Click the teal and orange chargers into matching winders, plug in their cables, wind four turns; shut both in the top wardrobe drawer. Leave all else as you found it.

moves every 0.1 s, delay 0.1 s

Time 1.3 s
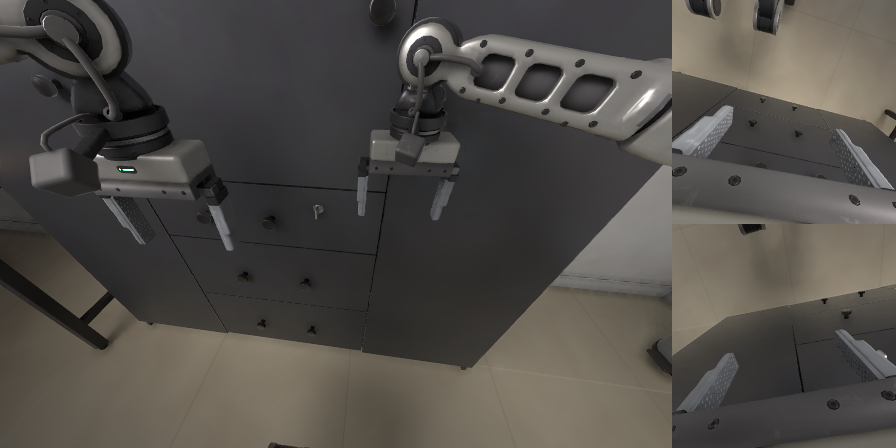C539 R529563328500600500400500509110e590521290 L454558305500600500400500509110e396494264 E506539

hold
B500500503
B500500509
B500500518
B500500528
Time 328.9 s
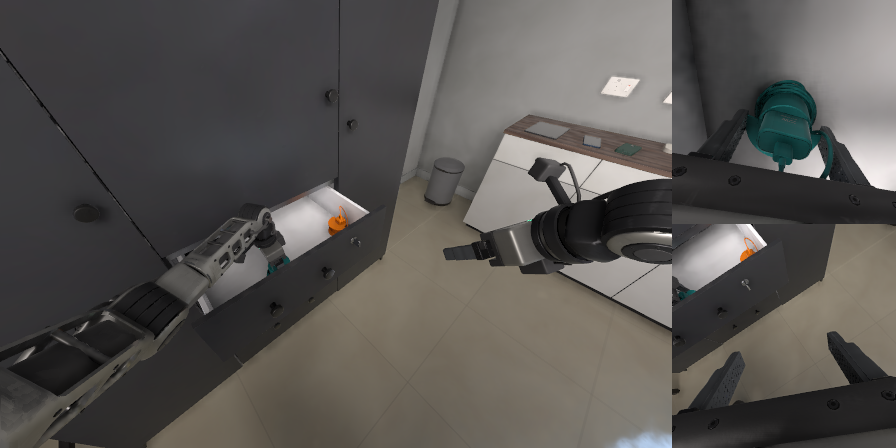C542 R564582319479579558594500534094e631530243 L458650361507599510438497579078e435586287 E506542

L513502507498503500500
L512503507497503500500
L511503507497504500500
L512504507496504500500
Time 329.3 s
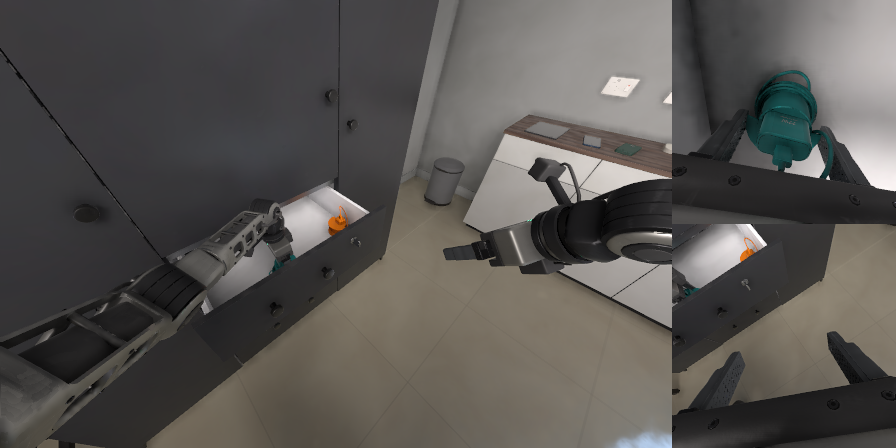C542 R564582319479579558594500534094e631530243 L463650365506600505442499581078e441581293 E506542

L511504506496504500500
L508503504497503500500
L504503501498502500500e526471513
Le517480508
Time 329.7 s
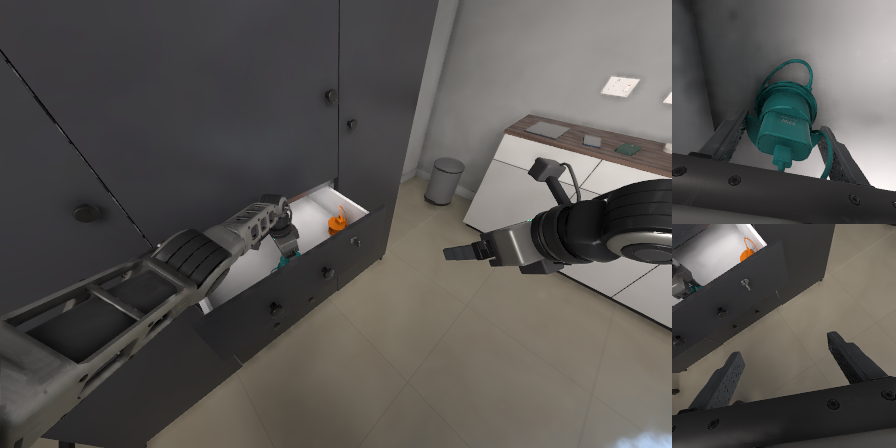C542 R564582319479579558594500534094e631530244 L466651367506600501446503584078e452571300 E506542

L501503498
hold
hold
L500503498500496500500e485519492
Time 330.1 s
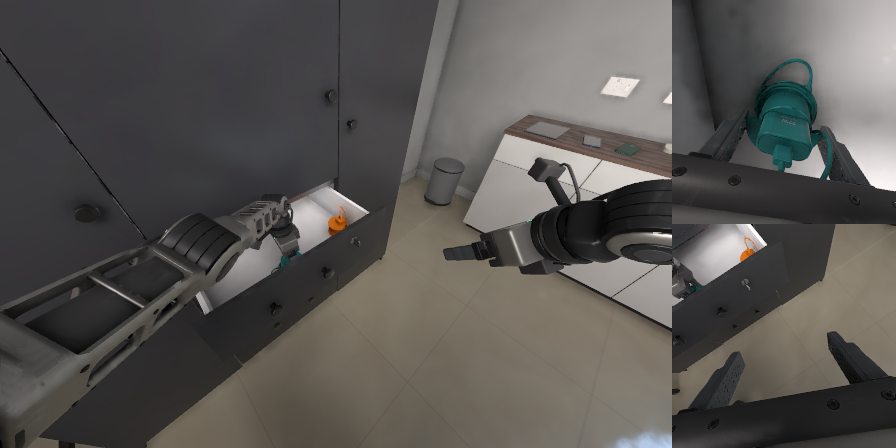C542 R564582319479579558594500534094e631530243 L466651367506600500446503584078e457566302 E506542

L500503496501492500500
L500502494501490500500
L499502494501487499500
L499502495501485499500
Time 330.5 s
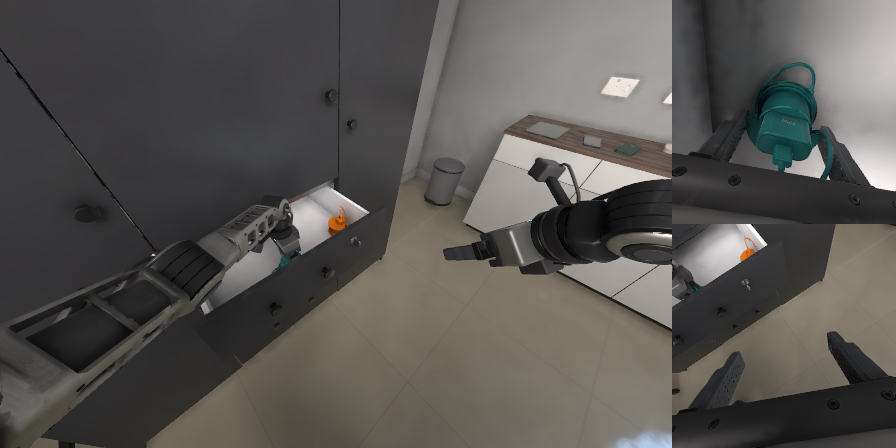C542 R564582319479579558594500534094e632530243 L466651366505600503437501577078e449575298 E506542

L499502495501484499500
L499502494501484499500
L499502494501484499500
L499502495501484499500
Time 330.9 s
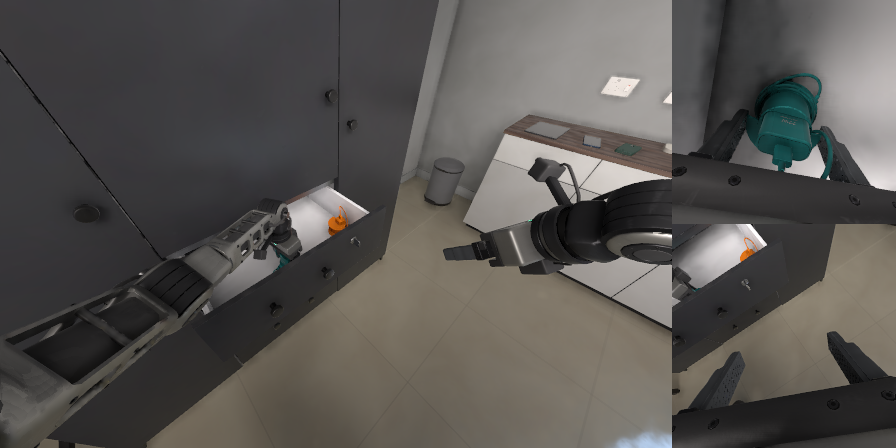C542 R564582319479579558594500534094e631530243 L466651365504600507420499561078e444580294 E506542

L500502496502485498500e498512490
L500502496501486498500e507515485
L499502496500491499500e510512490
hold
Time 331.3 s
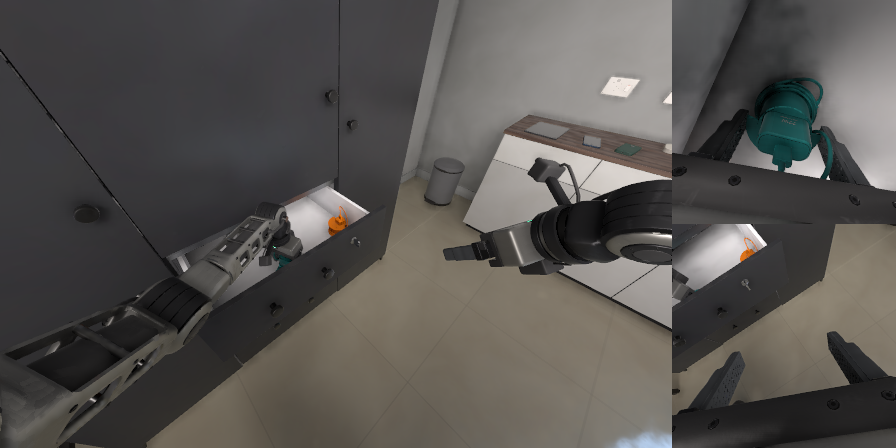C542 R564582319479579558594500534094e631530243 L466651364504599511410499543078e443585289 E506542

L499503498499499500500
hold
hold
L498502496499501499500
L496502494499502499500
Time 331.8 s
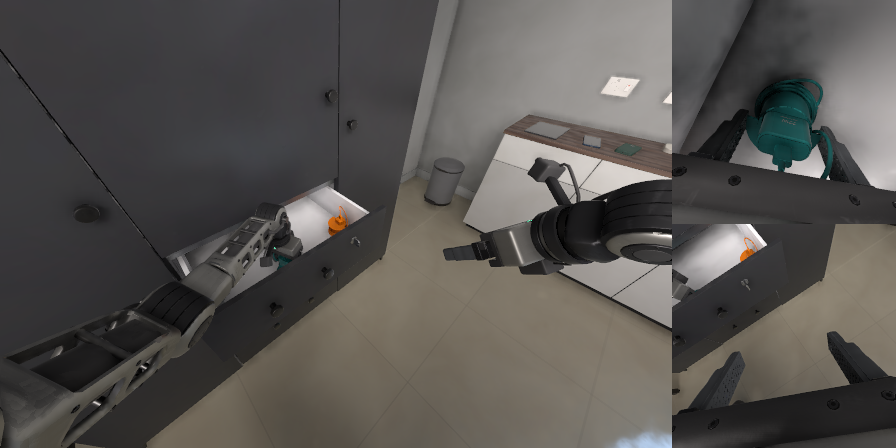C542 R564582319479579558594500534094e631530243 L466651363504599511409499541078e445587288 E506542

L494502494500502498500
L494502494500502498500
L494502494499502499500
L495502494499502499500
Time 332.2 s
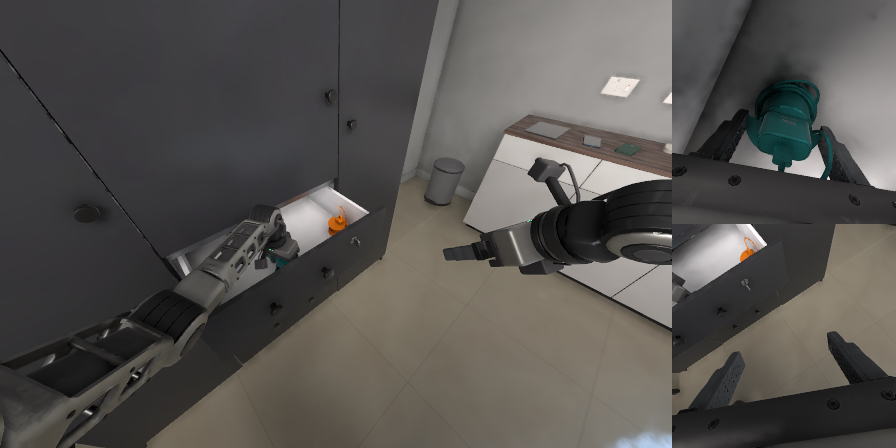C542 R564582319479579558594500534094e631530243 L464650361506599512410500544078e442589286 E506542

hold
hold
hold
L499500499499501500522
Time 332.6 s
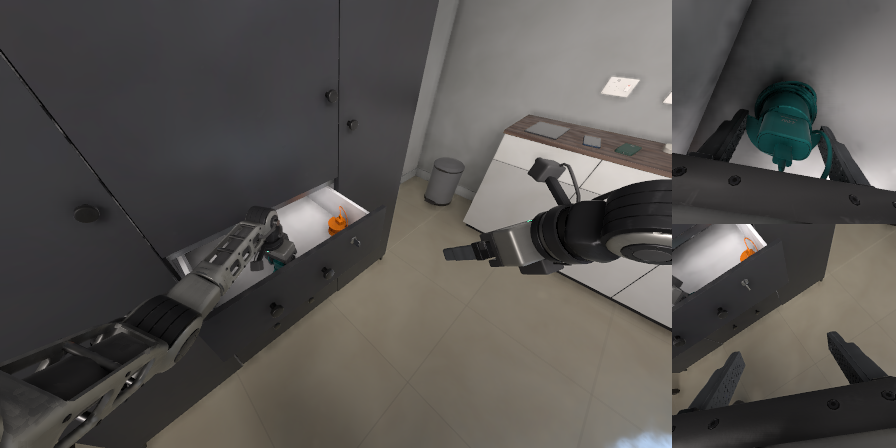C542 R564582319479579558594500534094e631530243 L463650360507599512411501546078e440590284 E506542

L499496499499503500500
L499483500500507499500
L499471502500511499500
L499474501500516501500
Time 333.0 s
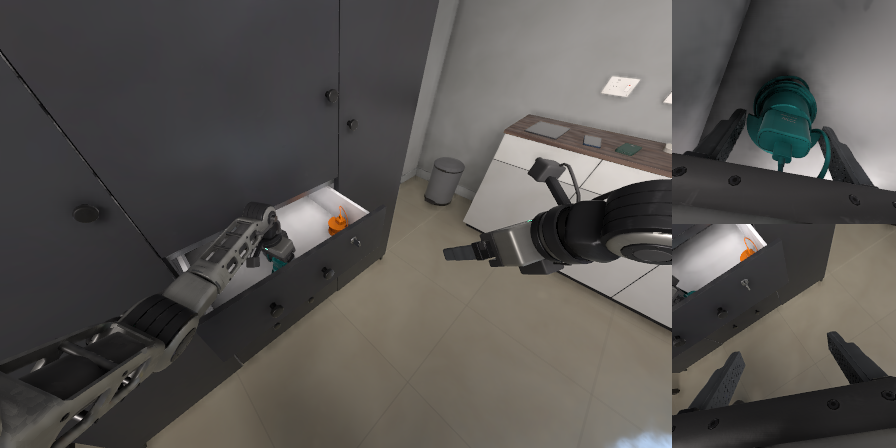C542 R564582319479579558594500534094e631530243 L462646360508599511415502552097e439590284 E506542

L500485500500520502464
L501493499499524503500
L500497498499527504500
L500498498500529505500
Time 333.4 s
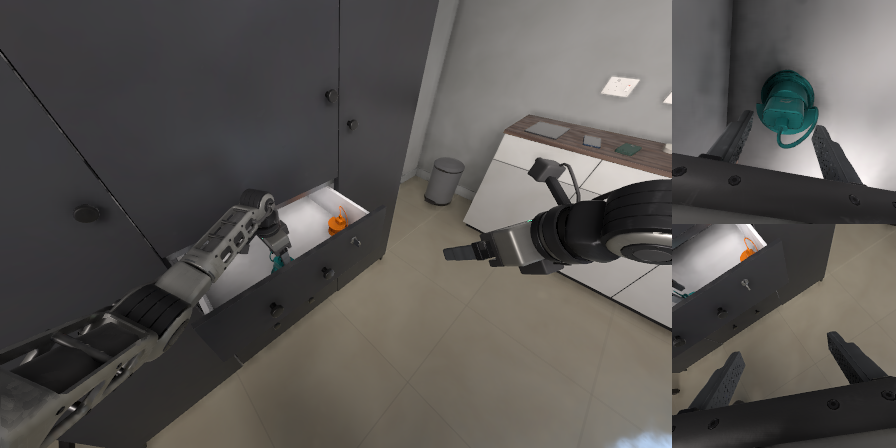C542 R564582319479579558594500534094e632530243 L462640360508599507436499576064e436587287 E506542

L500499498500529505500e492491506
L501499498500529504500
L499499498500529504500
L500499498500529504500
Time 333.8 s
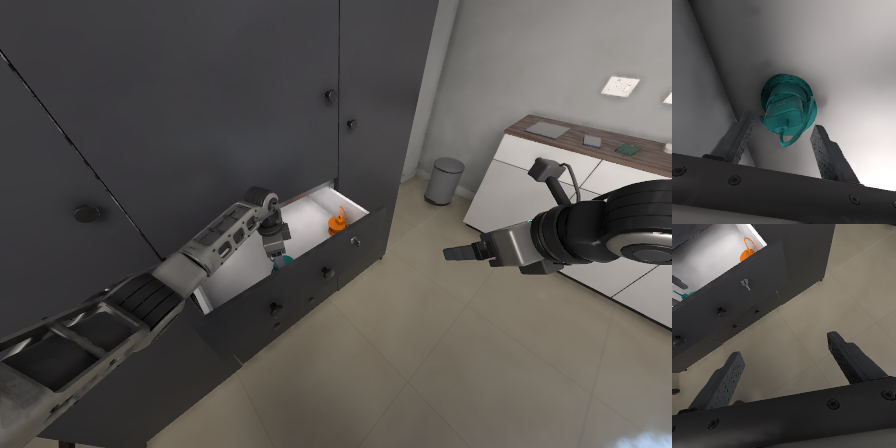C542 R564582319479579558594500534094e631530243 L462639359503600505474496597064e433583289 E506542

L500498499500529504500
L500499499500529504500
L500499499500528505500
L500499498500525504500
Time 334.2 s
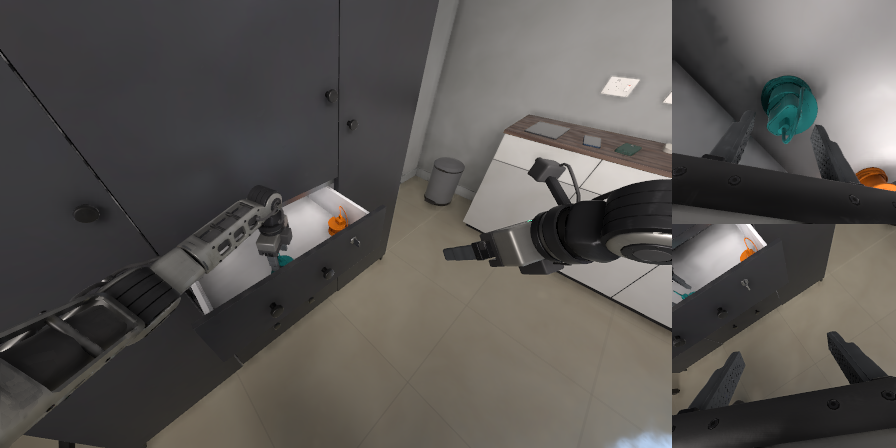C542 R564582319479579558594500534094e631530243 L462639358499600504518496598064e432581290 E506542

L500499498500521503500
L500499499500515502500
L500500500500509502500
L500500501500504501500
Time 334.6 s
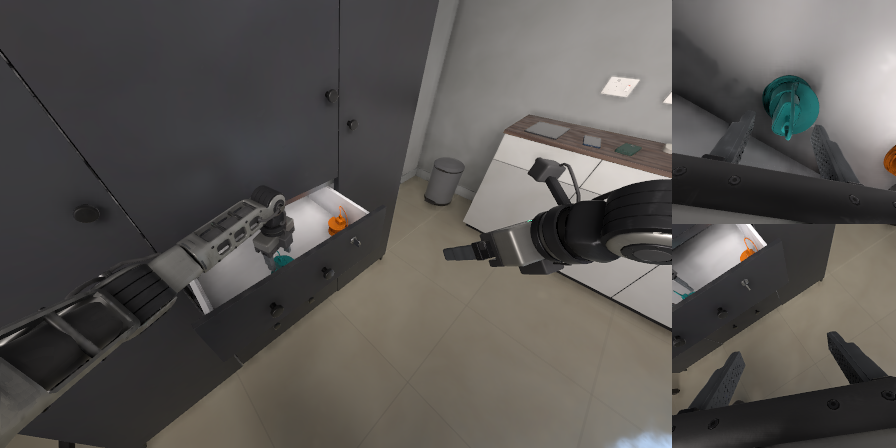C542 R564582319479579558594500534094e631530243 L462638358496600505545497589064e431580291 E506542

hold
hold
hold
L500505500499502501480
L499510501499503502500
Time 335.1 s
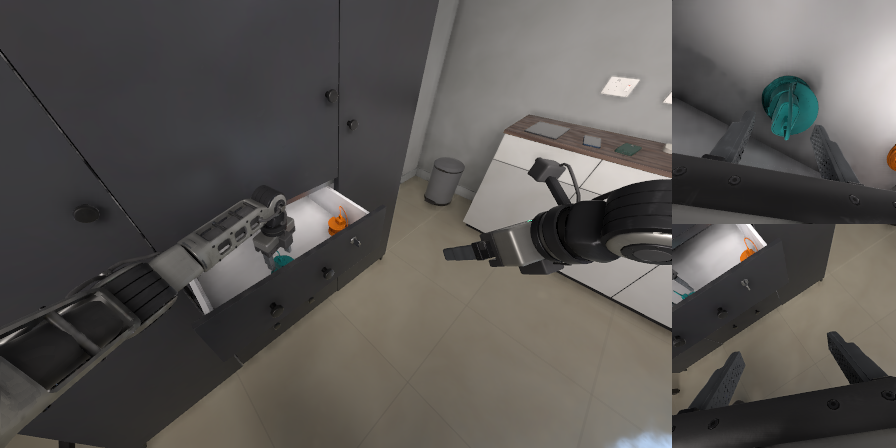C542 R564582319479579558594500534094e631530243 L462638358495600505547498588064e431580291 E506542

L498511501499504502500
L499510501499503502500
L500506501500502501500
hold
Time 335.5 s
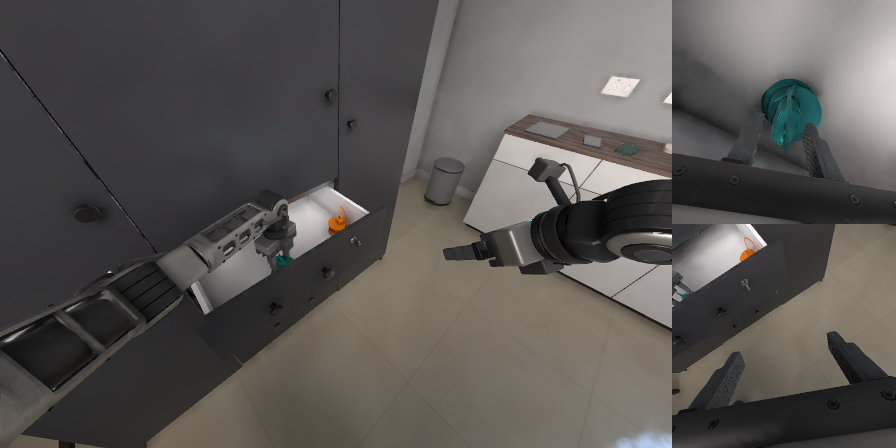C542 R564582319479579558594500534094e632530243 L462642358493600504551501586044e433580292 E506542

hold
L499500499500500500460
L499500500500500500460
L500500500500500500475
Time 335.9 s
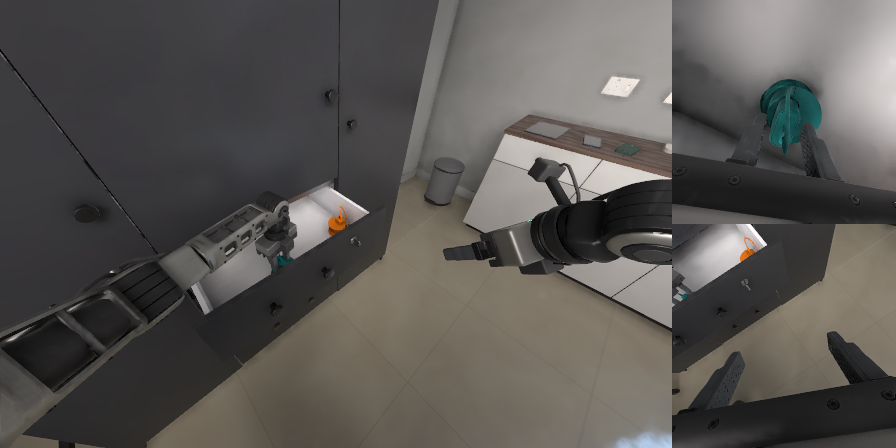C542 R564582319479579558594500534094e631530243 L462643358492600504552500585025e433580292 E506542

hold
hold
hold
hold
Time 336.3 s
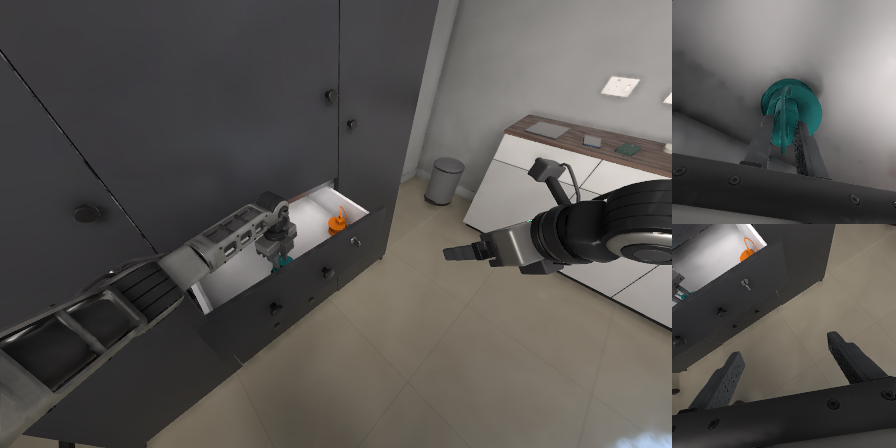C542 R564582319479579558594500534094e631530243 L462643358492600504552500586024e433580292 E506542

hold
hold
L501501499499503500500
L503501498499507500500
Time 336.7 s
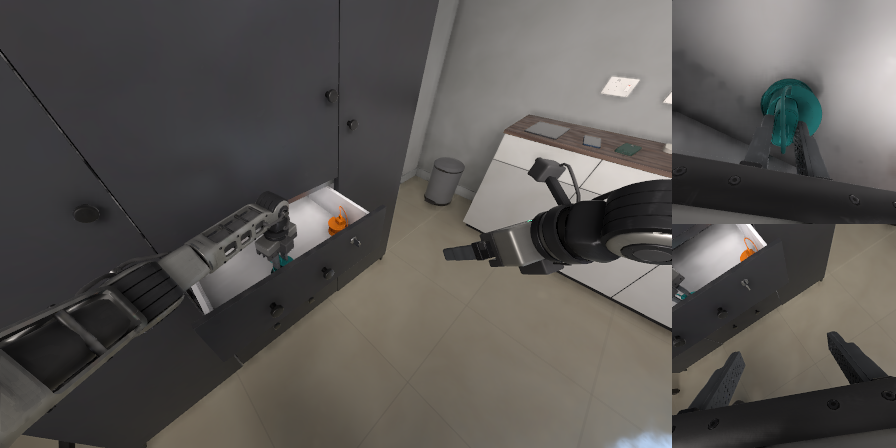C542 R564582319479579558594500534094e631530243 L462643358492600504552500585024e433580292 E506542

L505501497499512500500
L506501496498515500500
L507501495497515499500
L508502495497514497500
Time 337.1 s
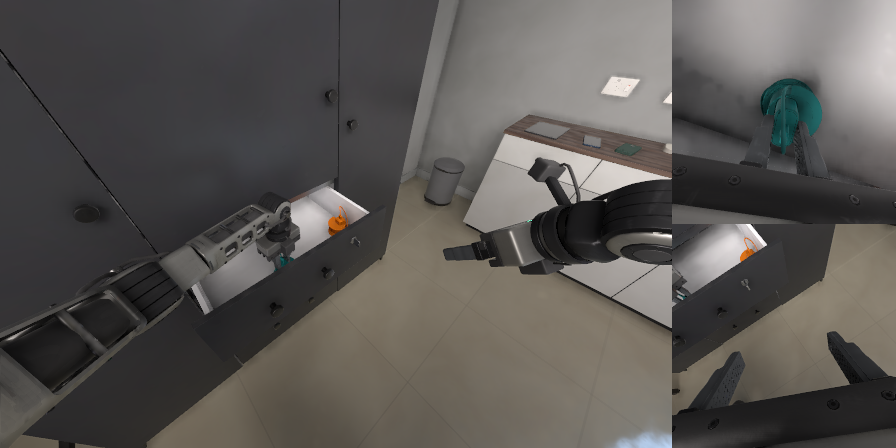C542 R564582319479579558594500534094e631530243 L464643357493600504565502576024e433580292 E506542

L508502495497511496500
L506502496497507496500
L504502498498503497500
hold
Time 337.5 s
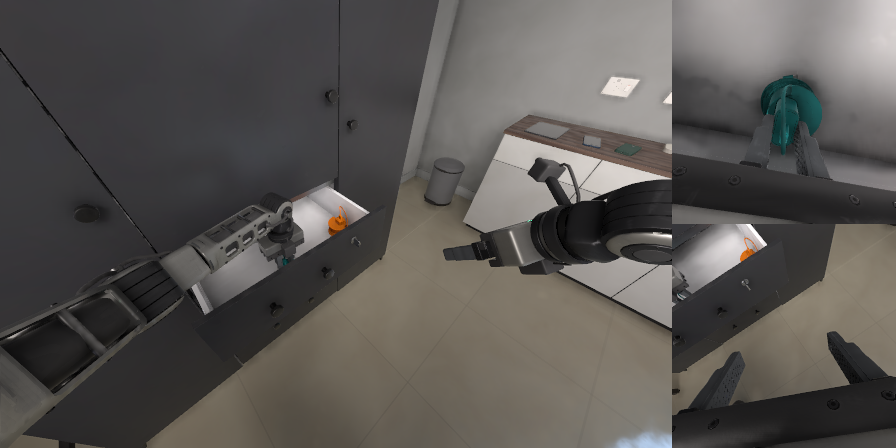C542 R564582319479579558594500534094e631530243 L466643356497600501577502564024e433579293 E506542

L502503499499500498500
hold
hold
L502503498498499497500
L503503497497498496500
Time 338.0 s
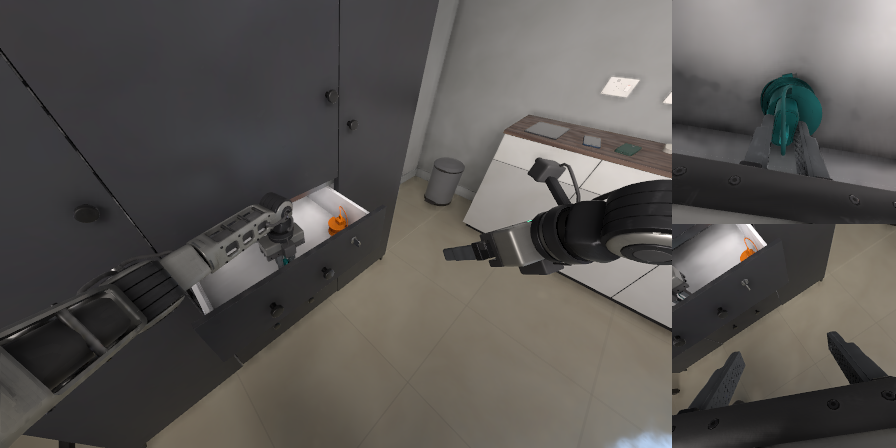C542 R564582319479579558594500534094e631530243 L467643355498600500577502564024e434579293 E506542

L503504496496498495500
L503504496496498496500
L502504497497499497500
hold
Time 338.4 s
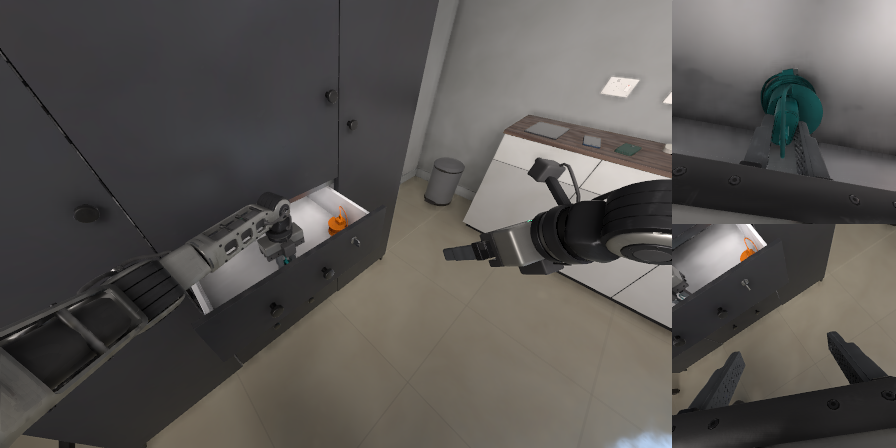C542 R564582319479579558594500534094e631530243 L468643355502600497576500565024e434579293 E506542

hold
hold
L501504498500499499500
L501504498500499500500
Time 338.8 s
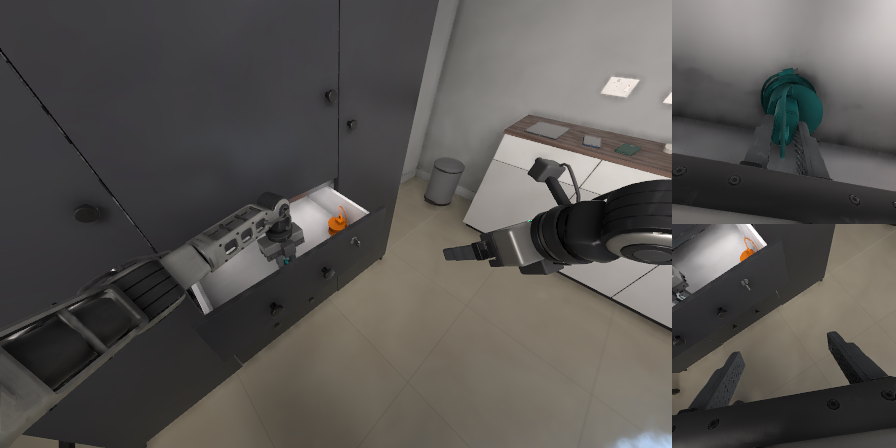C542 R564582319479579558594500534094e631530243 L468643355503600497576500565024e434579293 E506542

L501504498501499500500
L501504498501499501500
hold
L500505498501500501500
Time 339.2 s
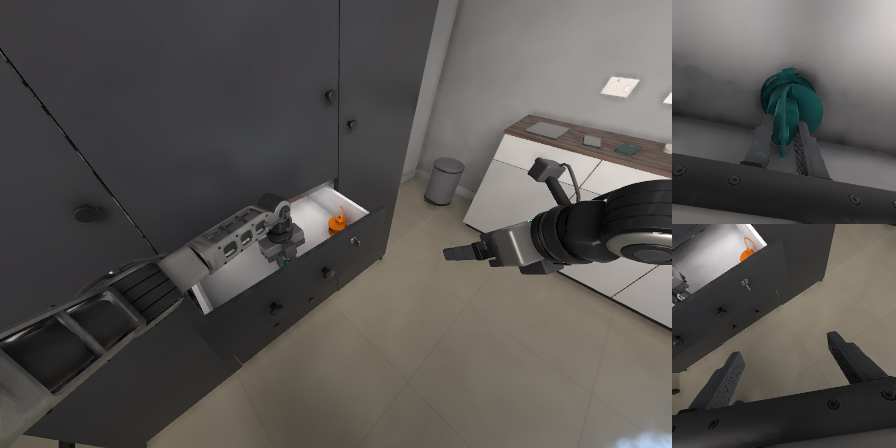C542 R564582319479579558594500534094e631530244 L468643354502600498575499566024e433580292 E506542

hold
L500505499
L500505499500499501500
hold
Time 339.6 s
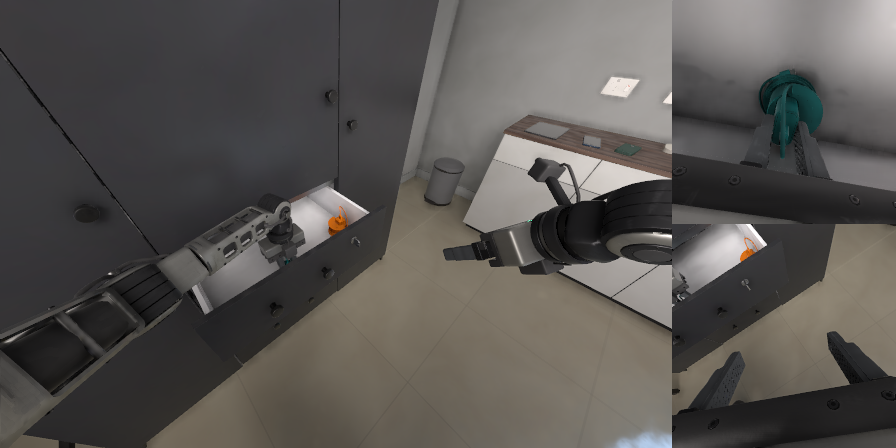C542 R564582319479579558594500534094e631530244 L468643354502600499576499565024e433580292 E506542

hold
L500504500498500499500
L500503500495500496500
L501503498495499496500
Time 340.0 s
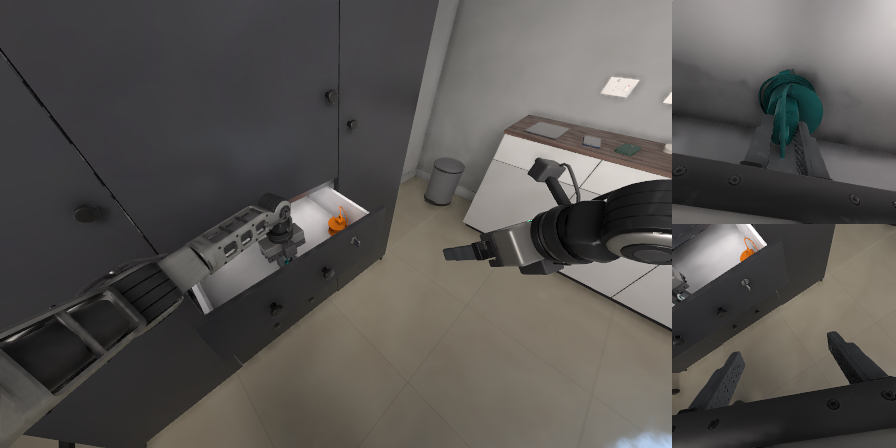C542 R564582319479579558594500534094e631530243 L469643354503600497576500565024e433580292 E506542

L503503497496497496500
L504504496
L504504495498497498500
hold
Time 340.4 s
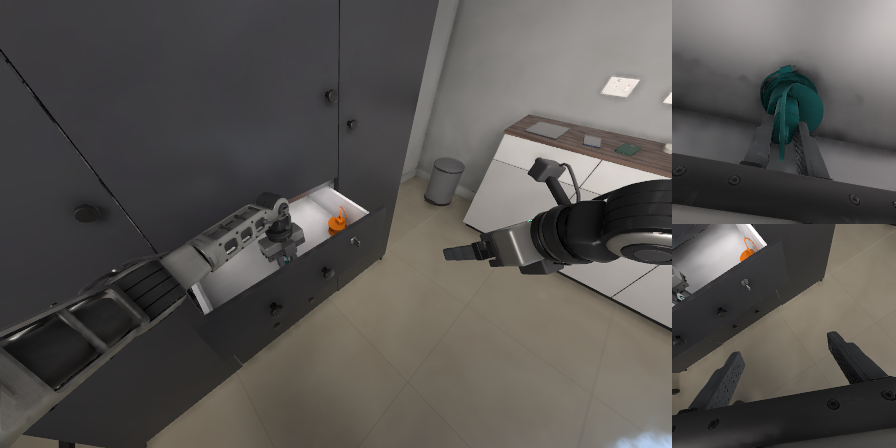C542 R564582319479579558594500534094e631530243 L469643353506600494574499567024e434579293 E506542

hold
hold
hold
hold
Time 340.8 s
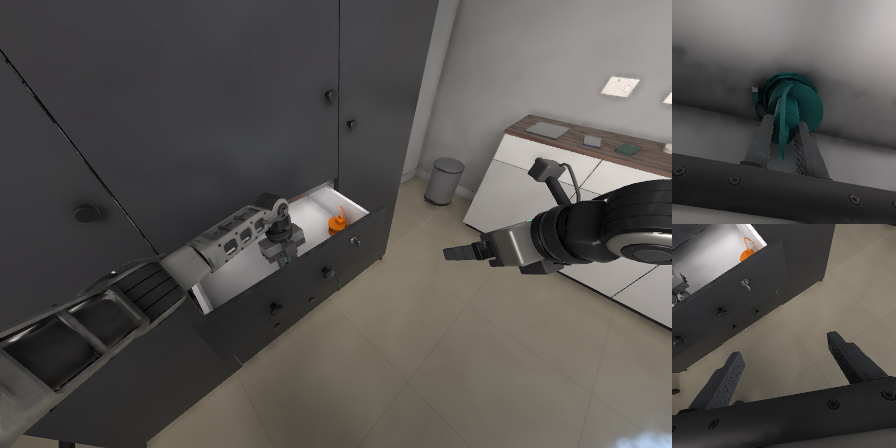C542 R564582319479579558594500534094e631530243 L470643353508599493573499568024e434580292 E506542

hold
L500500500500500500500
hold
hold
hold
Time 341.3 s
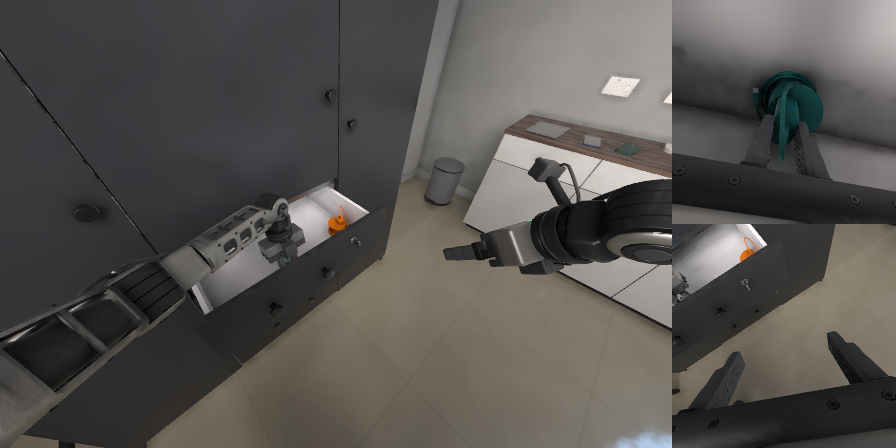C542 R564582319479579558594500534094e631530243 L470643352508599492573499568024e434580292 E506542

L500501500500500500510
L500501500500500501507
L500502500
hold
L500501500501499501500
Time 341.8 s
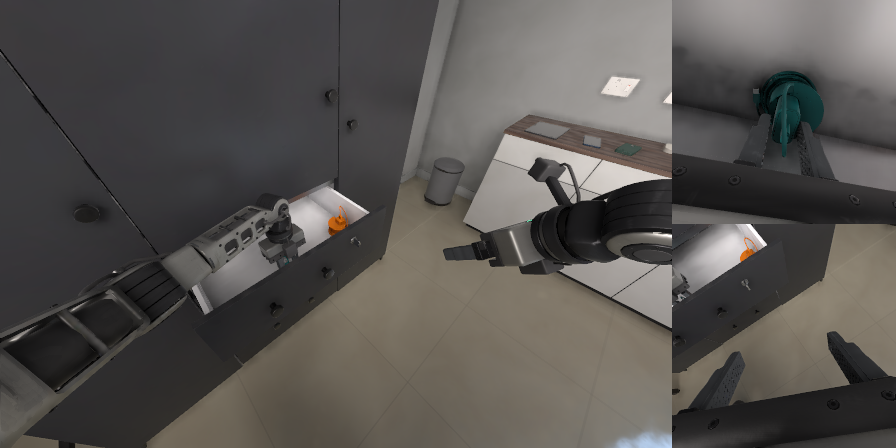C542 R564582319479579558594500534094e631530243 L470644352508599492573500568031e434580292 E506542

L499501501503499503500
L498501502504499505500
L497501503505500505500
L498501503504500504500
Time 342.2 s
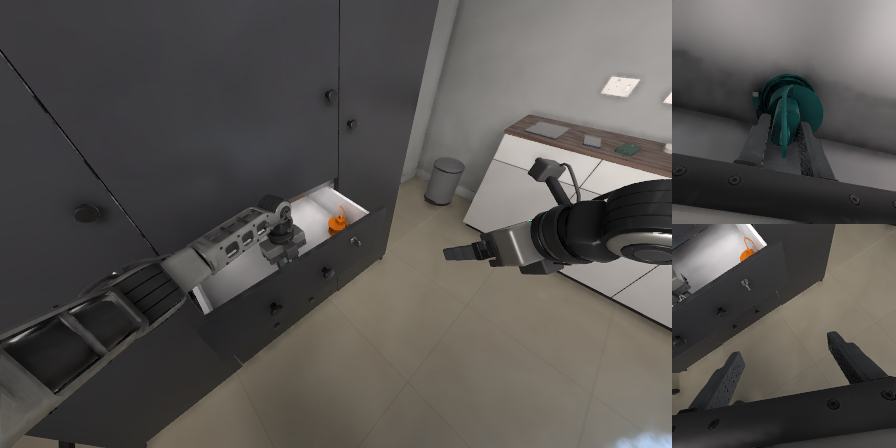C542 R564582319479579558594500534094e631530243 L470644353504600496573500569031e434580292 E506542

hold
L500500501501500501500
L499499501500500500469
L499500500500500500500
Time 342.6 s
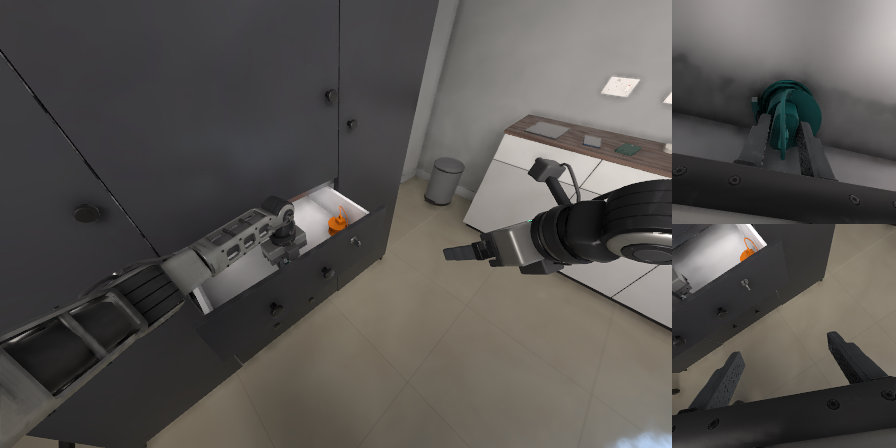C542 R564582319479579558594500534094e631530243 L469644354500600500572500569031e434581291 E506542

L500500500
hold
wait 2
L500500500
L497500501500503500500
